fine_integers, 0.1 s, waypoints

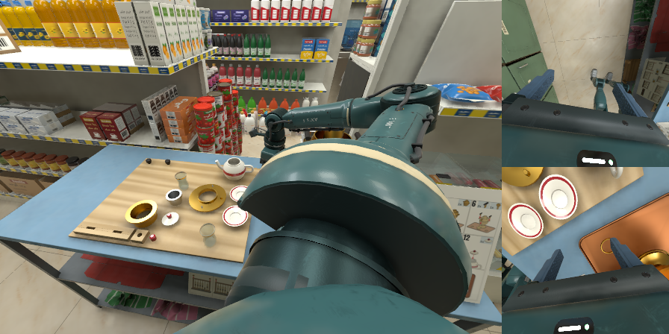R 253 -587 939, 6 0 -100, 5 -100 0, 88. L 452 369 1133, 0 0 -100, 0 -100 0, 110. Base. Head -63 38. Camera 68 -77 1385, 36 -70 -62, -89 -46 0
25259,-58654,93930,-31378,-708,-966,8830,45196,36927,113286,-31409,-11,-4,11000,0,0,0,-10979,6629

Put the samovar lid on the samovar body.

30514,-55673,92288,-31401,382,-1279,8830,45221,36970,113266,-31414,-11,-2,11000,-43,-8,0,-10957,6629
